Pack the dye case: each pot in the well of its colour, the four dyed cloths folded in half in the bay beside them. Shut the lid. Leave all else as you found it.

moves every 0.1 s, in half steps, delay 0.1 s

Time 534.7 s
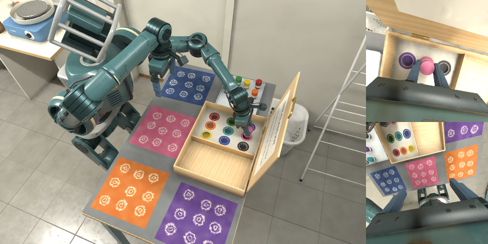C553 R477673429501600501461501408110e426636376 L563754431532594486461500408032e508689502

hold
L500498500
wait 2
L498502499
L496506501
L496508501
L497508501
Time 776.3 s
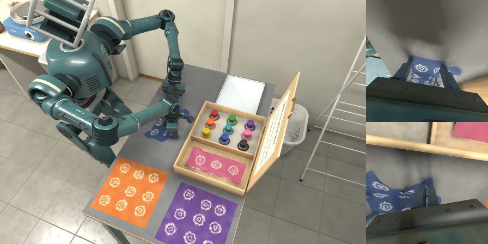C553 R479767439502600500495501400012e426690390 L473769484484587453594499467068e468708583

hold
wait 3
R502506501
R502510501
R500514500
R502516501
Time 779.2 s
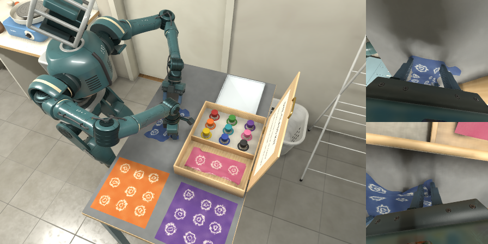C553 R479771439502600501495501400017e426692391 L473769484485587453595499467068e468708583

R502508501500500500494
hold
R500506500
hold
R500508500497500501497
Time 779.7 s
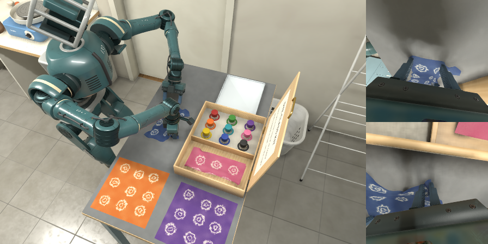C553 R479771439502600501495501400012e426692391 L473769484485587453595499467068e468708583

R500508500499500502505
hold
R501506498500500500490
hold
hold
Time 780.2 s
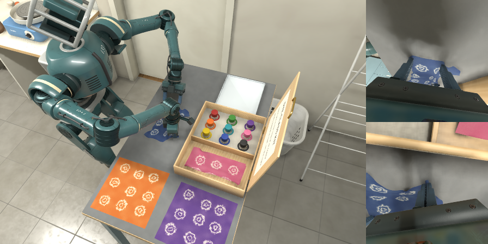C553 R479771439502600501495501400002e426692391 L473769484485587453595499467068e468708583

R501508498
hold
hold
hold
R501506498
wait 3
R501504498
R503500499
R505492497
R505482497
R508474496
R510472495
R511470491
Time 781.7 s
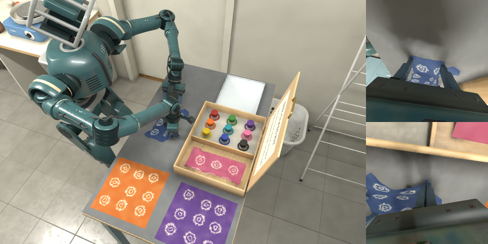C553 R480767439502600500495501400002e426691390 L473769484485587453595499467068e468708583

R511468491
R514470490
R514470488
R514472490
R511474491
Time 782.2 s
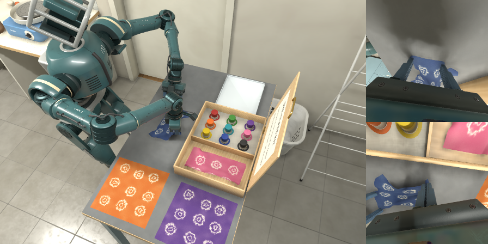C553 R483759436502600500495501400002e425687390 L473769484484587453595499467068e468708583

R511478491
R509484490
R506490494
R504494495
hold
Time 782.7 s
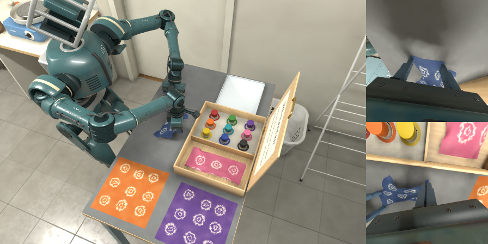C553 R485753435502600501495501400002e425685390 L473769484484587453594499467068e468708583

R503500499
R503500499
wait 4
R501502504 L502516507
R501502511 L501514504
R503502518 L499512502
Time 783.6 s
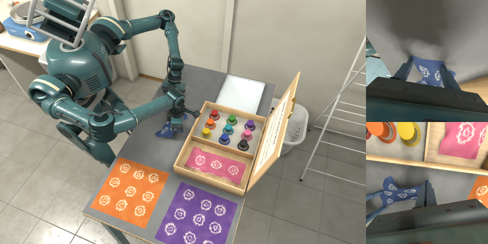C553 R485753435502600501495501400002e425685390 L473769484485587453595499467068e468708583

R502500520 L500506500
R500500519 L498498499
R500500515 L500490500
R501496511 L502486501
R500490506 L504488501
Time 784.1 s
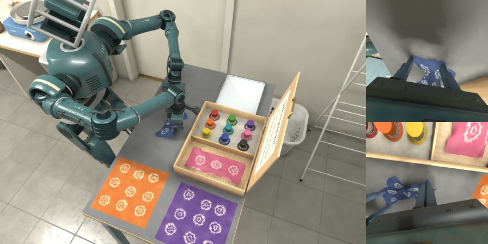C553 R485753439502600500495500400002e427685393 L473768484484588454595500468068e469707583

R499482504500502500500 L506488502
R497472503500504500500 L507484504
R497460503499506502500 L509482505
R498450506499508502500 L509482505
R498440508499508502500 L511484505
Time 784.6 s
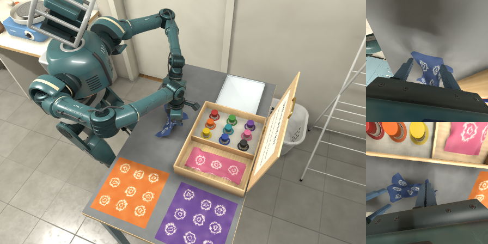C553 R485746440501600500492500400002e426681393 L474764485484588455595500468068e468706583

R498432508500508500500 L509484505
R498430508500510500500e495460511 L509482505
R498430508499510502500 L509482505
R497430510499510502500 L509484505
R497430510500510500500 L510486503
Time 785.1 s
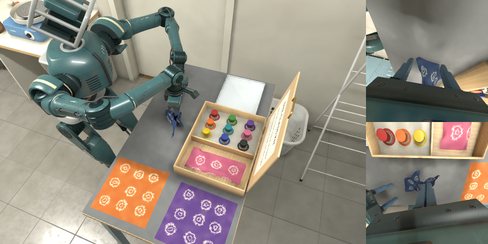C553 R484728443501600500484500401002e425672396 L477759486484588455595500468068e468704584

R495432509500508500500 L508488502
R496436507500508500500 L505488504
R498442508499508502500 L505488504
R498448506499506502500 L505490504
R498456506500506500500 L506492502
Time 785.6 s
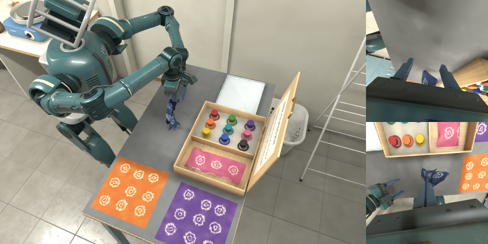C553 R483710445500600500476500403002e424664399 L479755487484588455595500468068e468703585

R499462504500506500500 L504494501
R499472502 L502496501
R499478502500502500500 L502496501
R499484502 L502496501
R499490502500502500500
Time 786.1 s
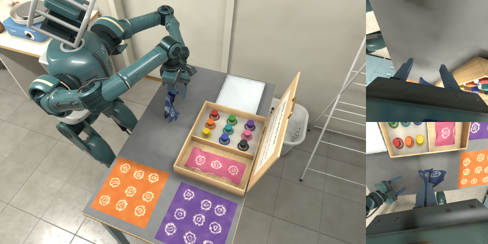C553 R482701446500600500472500404002e423660402 L480754488484588455595500468068e467702585

hold
hold
hold
hold
hold
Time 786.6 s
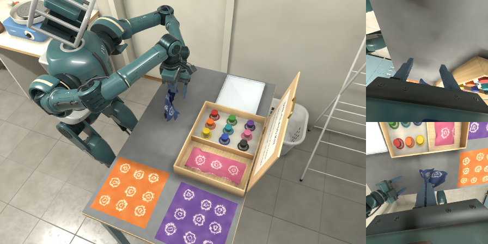C553 R482699446500600500471500404002e423660403 L480753488484588455595500468068e467702585

hold
hold
hold
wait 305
R500500500500504500500
R499500497500508500500e496492501
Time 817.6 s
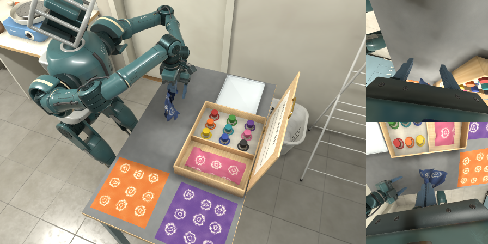C553 R482699446500600500472500404002e423660403 L480753488484588455595500468068e467702585

R498502493498516499500
R497502491500522500500
R497504491500528500500
R495506488500534500500
R496506486500536500500
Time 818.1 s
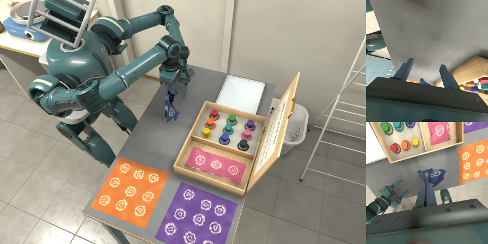C553 R482700444500600500456499410002e422658402 L480753488484588455595500468068e467702585

R496504486500536500500
R496504486500536500500
R496504486500536500500
R496506486500536500500
R493506487500536500500
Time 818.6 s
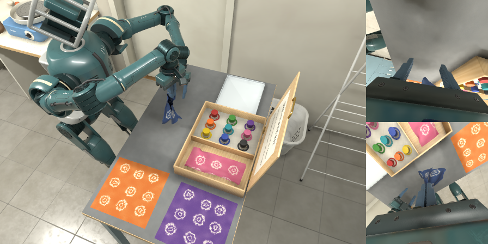C553 R480701441499600500429500430002e420658398 L480753488484588455595500468068e467702585

R493504487498536499500
R496504486498536499500e489488495
R496504486500536500500
R496506486500536500500
R496506486500536500500
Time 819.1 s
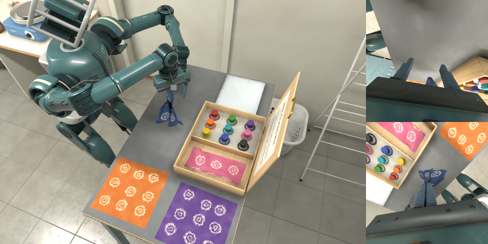C553 R479703437499600500409499458002e417656396 L480753488484588455595500468068e467702585

R496504486500536500500
R495504488500536500500
R495506488500536500500
R496506486500536500500
R496506486500532500500
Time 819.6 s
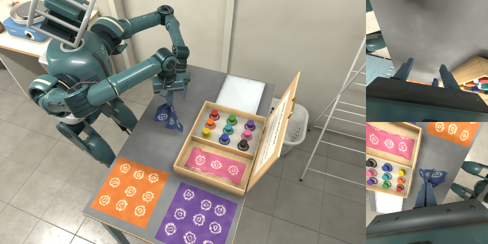C553 R478704434499600500400499491002e415656394 L480753488484588455595500468068e467702585

R494510494500520500500
R492518500
R487532500e492502491
R480546502
R474556504
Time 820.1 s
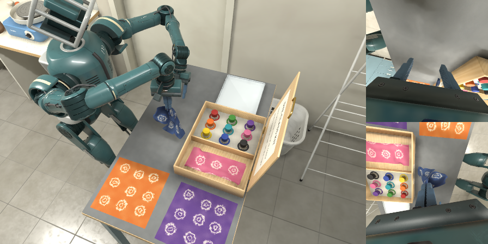C553 R476709432499600500400499507002e413656391 L480754488484588455595500468068e467702585

R469560507
R464562510
R461560511
R459560512
R459558512
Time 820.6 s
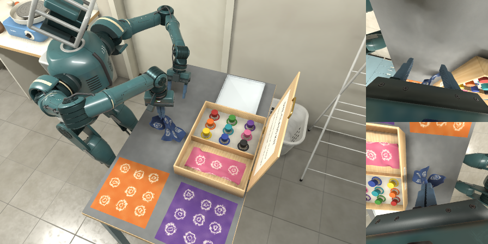C553 R467725434499600500400499507002e411660386 L480753488484588455595500468068e467703585

R456558514e497508491
R456558514
R453558515
R456554514
R456556514
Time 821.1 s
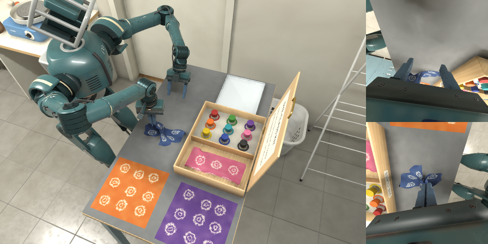C553 R456741437499600500400499507002e410663382 L480753488484588455595500468068e467702585

R455556515
R455556515
R458554514e513512506
R460550513
R465544510
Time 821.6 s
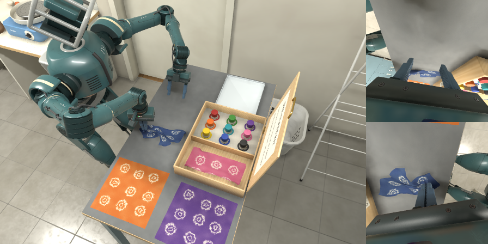C553 R444756441499600500400499507002e412667382 L480753488484588455595500468068e467702585

R470538509
R476532509
R481526507
R484520503
R489512503
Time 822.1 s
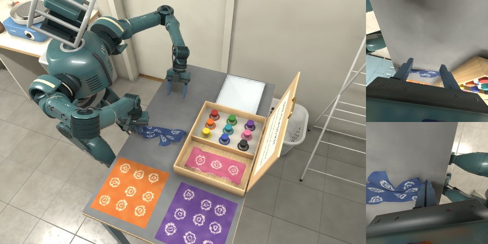C553 R436766443499600500400499507002e416671383 L480753488484588455595500468068e467702585

R495508503
R497504501
hold
hold
hold
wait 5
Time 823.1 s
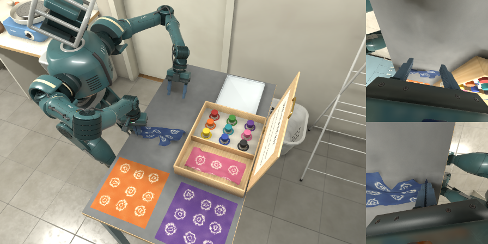C553 R435768444499600500400499507002e416672384 L480753488484588455595500468068e467702585

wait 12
R500494500503500499500
R502488501505500497500
R503480503508500496500
R506472506512500495500
R510464507517500493500
R512456510519502491500e459486470
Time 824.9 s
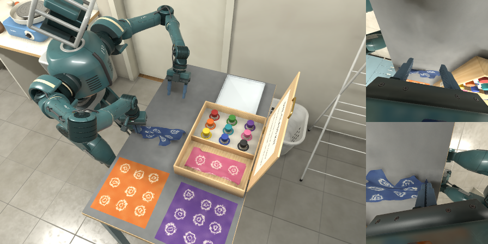C553 R435764444502600506400501507002e412671380 L480753488484588455595500468068e467702585

R512452514522502490500
R515456519521500492500
R518460524521500492500
R520464529521500492500
R518470531519500491500
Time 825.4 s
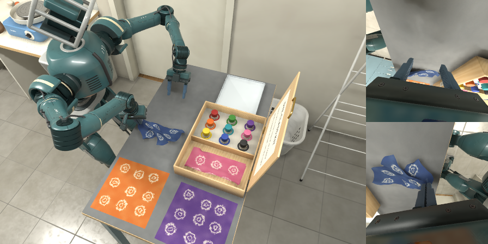C553 R439752449510596525401508508002e403670373 L480753488484588455595500468068e467702585

R516478528517500493500
R513484525514502494500
R511488520509502497500
R507490513507500498500
R506494508505500497500
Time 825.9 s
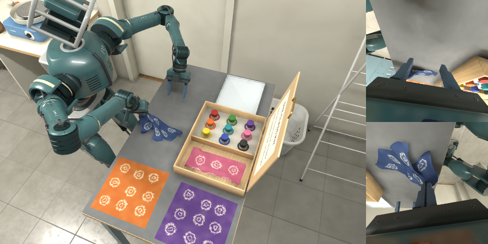C553 R443746456515591539401512510002e402672372 L480753488484588455595500468068e467702585

hold
hold
hold
hold
hold
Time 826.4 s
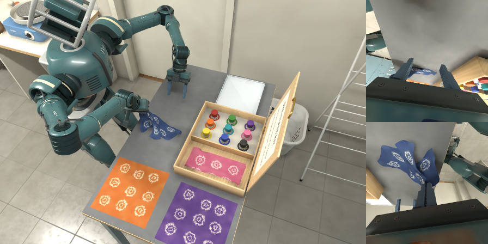C553 R444745457516590541401513511002e402672371 L480753488484588455595500468068e467702585

hold
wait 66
R499498497502500501500
R499496496504500499500
R497494491509502499500
R496494486513504498500
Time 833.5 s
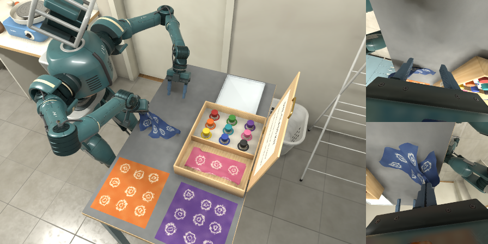C553 R443745457516589542401513511002e401673370 L480753488484588455595500468068e467702585

R494492479518506497500
R491494474522508496500
R488496471525508495500e426534462
R486502471526508496500
R486506472528508496500
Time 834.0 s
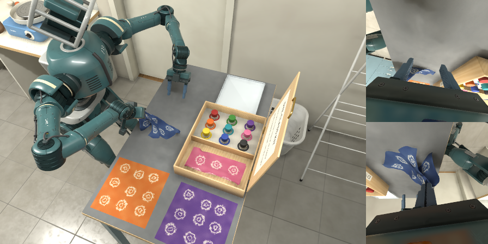C553 R441743450522580556403513519002e386680361 L480753488484588455595500468068e467702585

R486512472528508496500
R486518472520506496500
R486522472511504497500
R486524472
R486526472
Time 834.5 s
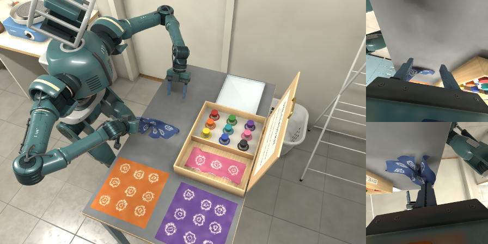C553 R438747443528566570404512527002e368692356 L480753488484588455595500468068e467702585

R485526474
R485528474
R486528477
R489524480
R491522482
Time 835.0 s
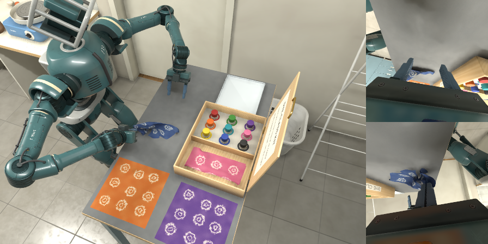C553 R434754436528566570405512527002e360696356 L480753488484588455595500468068e467702585

R490520484
R492516487
R495512490
R497508495
R499504497
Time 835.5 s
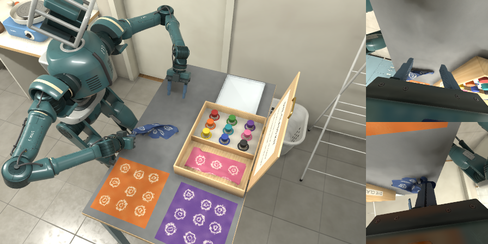C553 R432759432528566570405512527002e356697356 L480753488484588455595500468068e467702585

hold
hold
R500500500
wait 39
R500498500 L500496500499502497477
R502494501 L500492500499506496500
R506486500497500501500 L498484499498512493500
